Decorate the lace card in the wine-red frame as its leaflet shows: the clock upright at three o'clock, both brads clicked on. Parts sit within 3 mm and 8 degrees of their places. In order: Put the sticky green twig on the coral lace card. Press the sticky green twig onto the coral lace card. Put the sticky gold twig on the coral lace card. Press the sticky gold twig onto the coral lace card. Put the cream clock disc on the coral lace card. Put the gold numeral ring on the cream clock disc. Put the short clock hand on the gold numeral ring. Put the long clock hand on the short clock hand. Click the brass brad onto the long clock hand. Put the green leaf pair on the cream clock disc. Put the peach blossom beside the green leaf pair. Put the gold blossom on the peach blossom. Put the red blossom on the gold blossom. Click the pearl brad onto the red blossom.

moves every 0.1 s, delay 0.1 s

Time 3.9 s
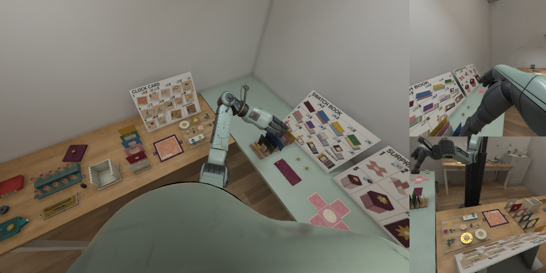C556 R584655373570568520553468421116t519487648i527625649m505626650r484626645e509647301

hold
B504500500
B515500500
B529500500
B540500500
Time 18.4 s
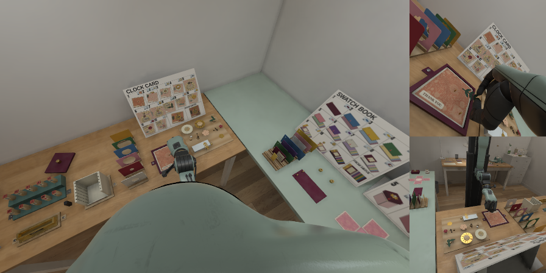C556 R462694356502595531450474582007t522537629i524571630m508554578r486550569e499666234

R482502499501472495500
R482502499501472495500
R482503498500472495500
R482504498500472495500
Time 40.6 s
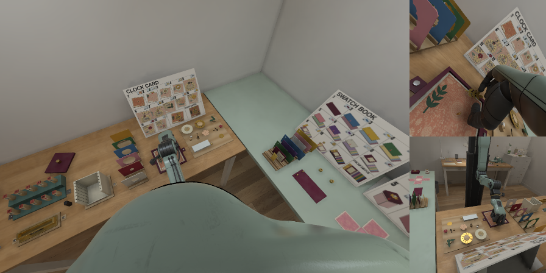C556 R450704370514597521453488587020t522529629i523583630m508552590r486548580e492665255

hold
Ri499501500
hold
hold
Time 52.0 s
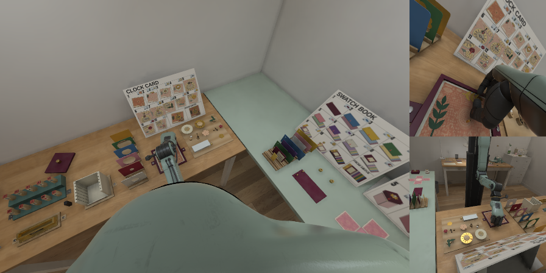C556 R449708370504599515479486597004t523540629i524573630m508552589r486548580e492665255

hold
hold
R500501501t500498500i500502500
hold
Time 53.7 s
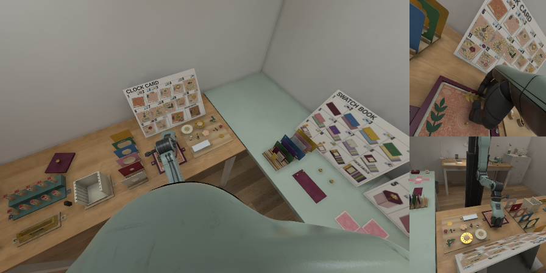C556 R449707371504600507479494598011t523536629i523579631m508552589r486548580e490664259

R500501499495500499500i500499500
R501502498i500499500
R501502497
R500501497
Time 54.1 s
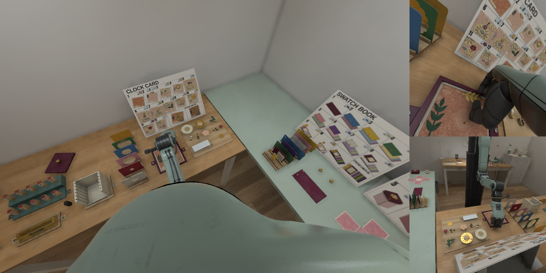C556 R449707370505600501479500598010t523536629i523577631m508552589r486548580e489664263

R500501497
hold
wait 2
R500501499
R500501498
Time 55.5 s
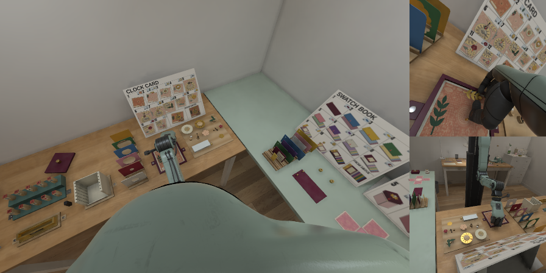C556 R449707368505600501479500598011t523536629i523579631m508552589r486548580e490664261

hold
Ri501496499
R501500499
R501500500i501495498
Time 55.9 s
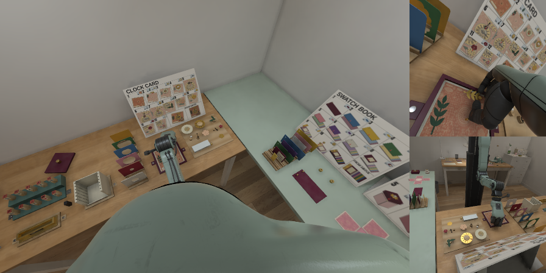C556 R449707368505600501479500598011t523536629i523579631m508552589r486548580e490664261

R501498501i500498499
hold
R500499500i499501500
R500499500
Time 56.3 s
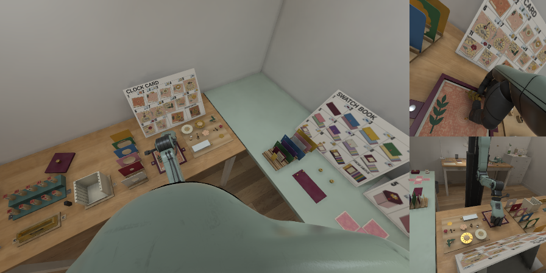C556 R449707368505600501479500598009t523536629i524575629m508552589r486548580e490664261

R500498499i499502501
hold
R500500500
hold
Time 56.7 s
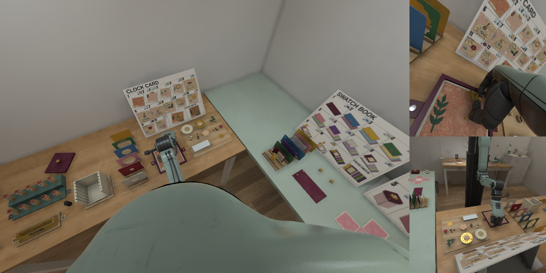C556 R449706368505600501479500598010t522536629i523576630m508552589r486548580e490664261

Ri500501500
Rt500502500
R499499501501500499500t500501500i500499500
R499499501502500497500t500503499i500497499m500500499r500501499
R498500501504501495500t500503499i501496499m500500496r500500497
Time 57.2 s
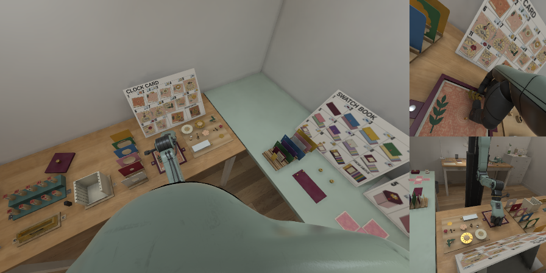C556 R449706369506600502479500598009t523537629i523577630m508552589r486548580e490664261

R498500501505502493500r500500496
R498501500506502493500t500502499m500500496
R498501500506502493500i500499500m500500496r500500497
R498501499504501494500t500501500i500499500r500501497
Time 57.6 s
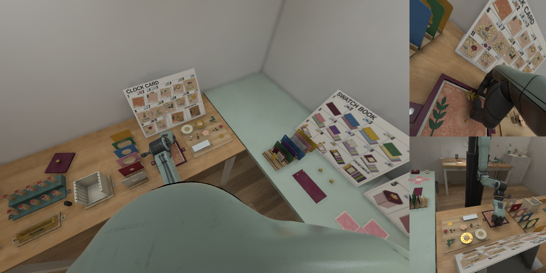C556 R449706369515599509481494598004t523540628i524573629m508552585r486548576e489664260

R499501500503500496500t500501500i500498500m500500498
R500502500t500502500r500501498
Ri500498500m500500499
Rt500502500i500498500
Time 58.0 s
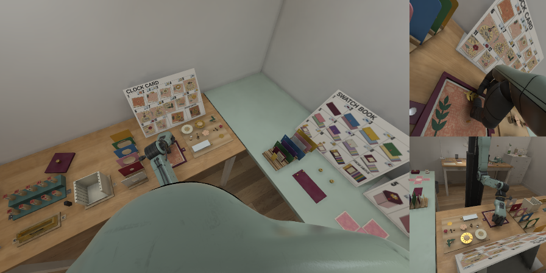C556 R449707369521597513481491598002t523541627i524572630m508552582r486549573e489664259

Rt500502500
Ri500498500m500501498r500501499
Ri500499500m500501499
Rt500500501
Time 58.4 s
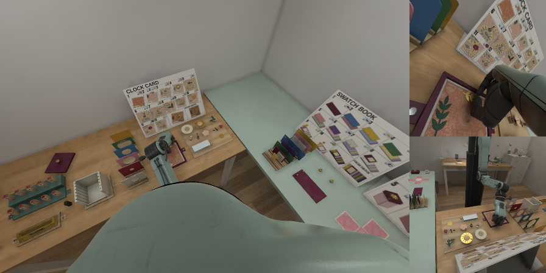C556 R449707369521597513481491598000t523544627i524570630m508553581r486550572e489664258

R500499500t500499501m500499503r500499502
Ri500501500m500499504r500499503
R501498500499499501500r500499504
R501498500499498503500m500500503
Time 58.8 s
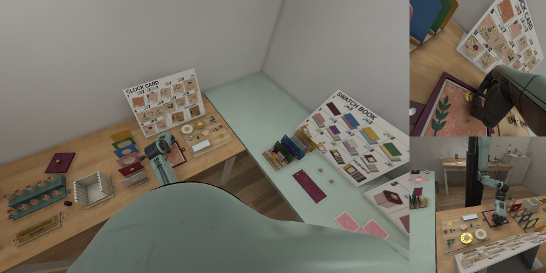C556 R449707369521597513481491598000t523543628i524570630m508552583r486550573e488664259

R501500500499497504500t500499500r500499502
R501500500499496504500t500497501i500502501m500500505r500499505
R501500501499497504500i499502501m500500503
R501501501500498504500i499502501m500500503r500500503
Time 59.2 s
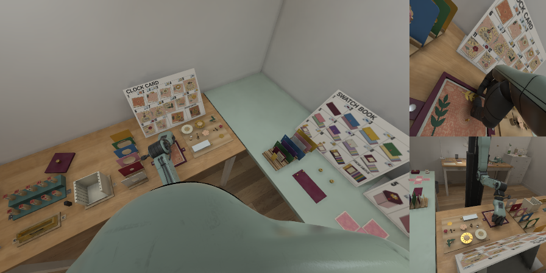C556 R449706369515598512477492597001t523542628i524571630m508552586r486548577e490665258

R501501500500498502500i499503501
hold
Ri500501500
Ri500499499
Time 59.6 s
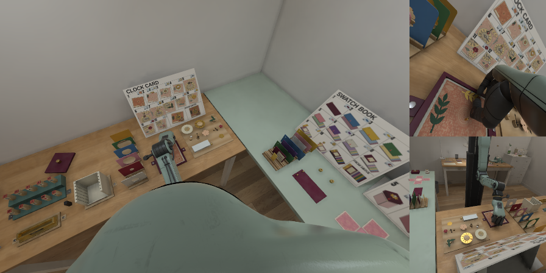C556 R449707369512599512475491596004t523540629i524574631m508552589r486548580e490665257

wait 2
Rt500500499
R501500499
R501500498
R500500498
hold
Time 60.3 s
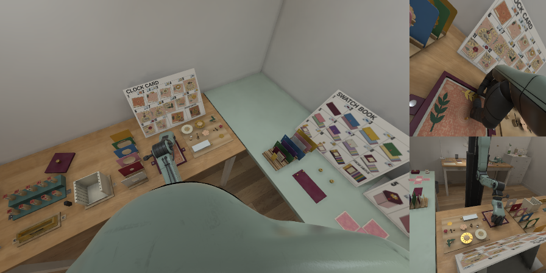C556 R449707369512599512475491596004t522540628i524573630m508552589r486548580e491665257

R500499499
R501498499
Ri500499500
R500498500
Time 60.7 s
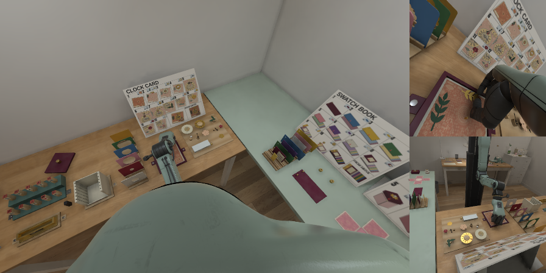C556 R449706368512599512475491596004t522540628i524573630m508552589r486548580e491665257

R500498500
R501498500i500499500
hold
R500499500
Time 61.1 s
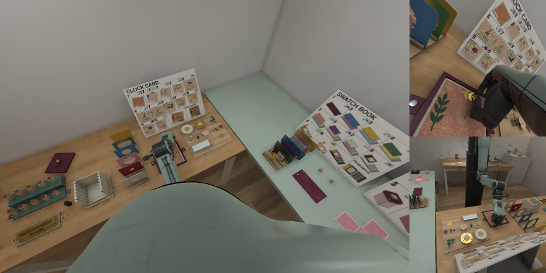C556 R449705368512599512475491596004t522540628i524573631m508552589r486548580e491665257

hold
Ri500499500
hold
hold
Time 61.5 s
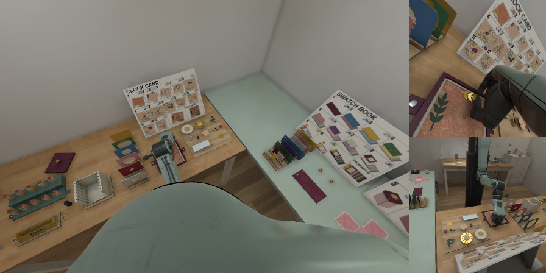C556 R449705368512599512475491596004t522540628i524573631m508552589r486548580e491665257

R501500499
R501500498
R501500498i500499499
R501501498
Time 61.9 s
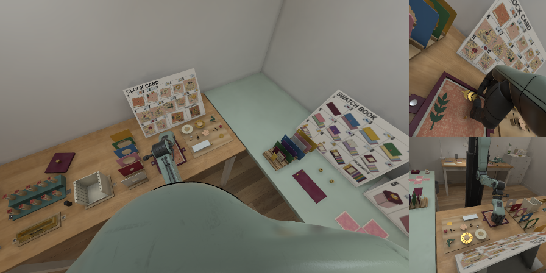C556 R449705368512599512475491596004t522540628i524573631m508552589r486548580e491665256

R501501498
R502500499
hold
R501499501i500501500
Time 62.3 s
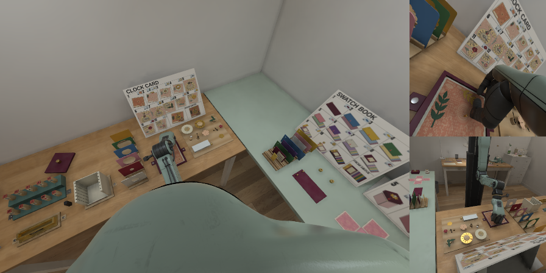C556 R450705368512599512475491596003t522540628i524572630m508552589r486548580e491665256

R501499501
R501498501
R500498500
hold
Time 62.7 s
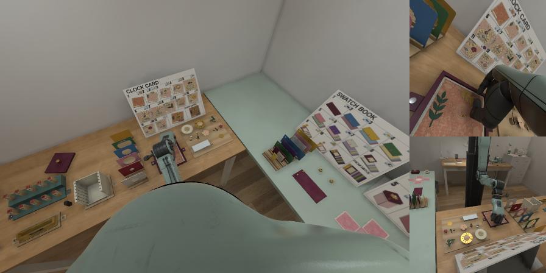C556 R450705368512599512475491596004t522540628i524573630m508552589r486548580e491665256

R500499500
hold
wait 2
R500501499499498502500t500496500i500504500
R500501498498496504500t500492500i499507500
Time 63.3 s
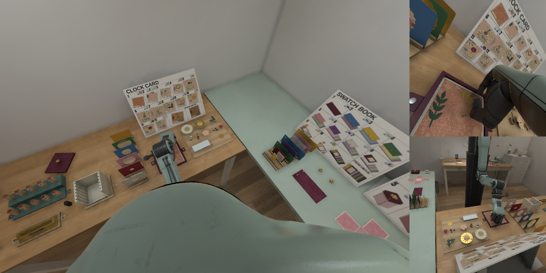C556 R450704368511599512474491596004t522540628i524573630m508552589r486548580e491665256

R500501498498494505500t500493501
R500501498498493506500
R500502498497494506500
R500502498498495505500t500499500
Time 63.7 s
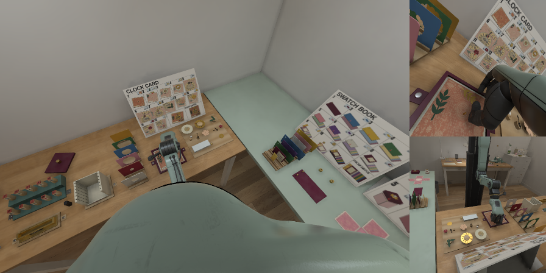C556 R450705367502600509466492594015t522533629i523580630m508552589r486548580e492665255

R500502499499496504500
R500502499
R500501499499500501500
hold
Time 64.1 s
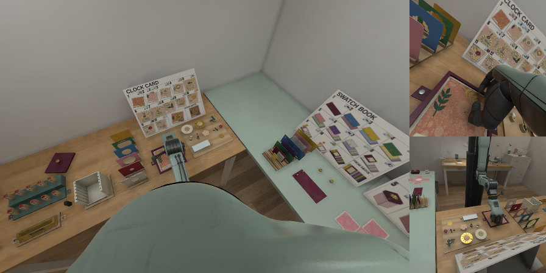C556 R449706366497600507462492592015t522532629i523580630m508552589r486548580e493665255

R500500500500500500500
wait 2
R500502500
R500504500
R500505500
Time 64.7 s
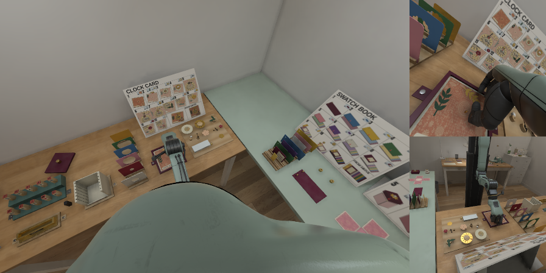C556 R449706366497600507462492592015t522532629i523580630m508552589r486548580e493665255

R500504500
R500503500501500500500
R500502500
R500502500
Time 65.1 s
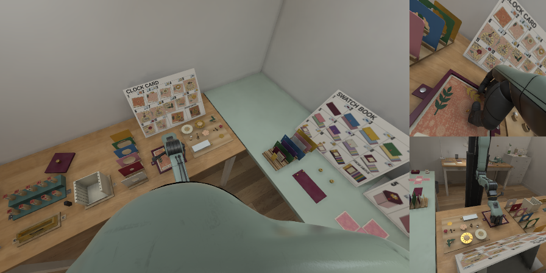C556 R449708366497600507462492592015t522532629i523580630m508552589r486548580e493665255

hold
hold
Rt500503500i500497500
Rt500507500i501493500
Rt500510500i501490500
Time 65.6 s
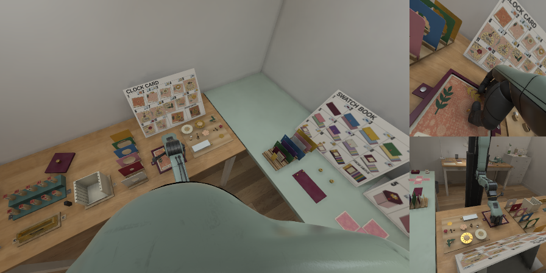C556 R449709366497600508462492592013t522533629i523579630m508552589r486548580e493665255

Rt500508500i501495500
Rt500501500i500500499
Rt500495499i500499498m500500499r500500499
Rt500495499i500497498m500500497r500500496
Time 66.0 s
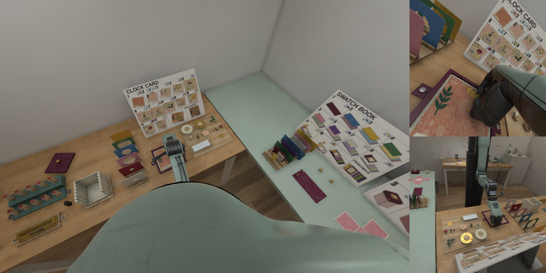C556 R449709366497600508462492592003t522541628i524574630m508552589r486548580e493665255

Rt500499499i501495499m500500496
Rt500501500m500500496r500500496
Rm500500496r500500497
Rt500501500i500496499m500500496r500500497
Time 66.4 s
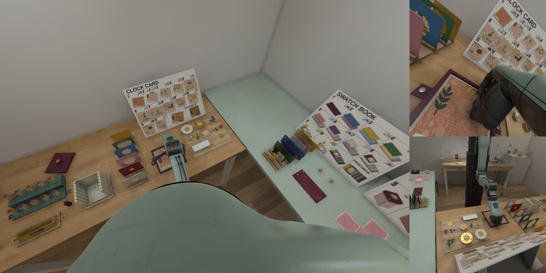C556 R449708366497600508462492592005t522538627i524571630m508552585r486548575e493665255

Rt500502500r500501497
Rm500501498
Rt500502500i500497500m500501498r500501498
Rt500500501i500499500r500501499
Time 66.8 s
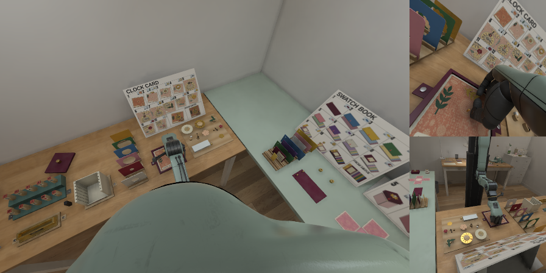C556 R449709366497600508462492592002t522540627i525569629m508553581r486549572e493665255

Rt500501500i500498500m500500501
Rr500500501
hold
R500500500
